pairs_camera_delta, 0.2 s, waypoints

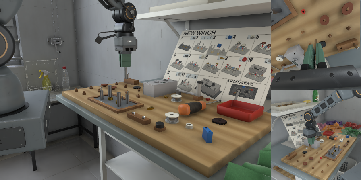R -41 -105 806, 1 97 24, -41 -22 89, 7. Camera 219, 0 -97 -24

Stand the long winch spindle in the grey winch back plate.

position x=-14 y=+6 z=-47 rotation rx=-0.3 ry=-0.1 rz=+0.2 grip=-7
